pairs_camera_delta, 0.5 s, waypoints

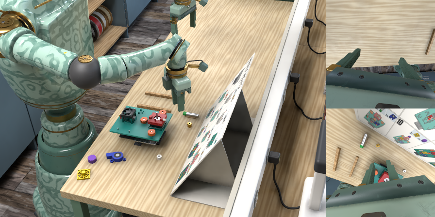R 50 -15 1553, 6 79 61, 38 55 -75, 32. L 83 -307 1863, 7 79 61, -60 52 -61, 110. Base. Camera 1055, -6 -79 -61

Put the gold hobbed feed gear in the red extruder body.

R: position x=+37 y=+34 z=+46 rotation rx=-1.3 ry=-17.5 rz=-14.1 | L: position x=+0 y=+0 z=+0 | base forward=+0 left=+0 turn_left=+0.0
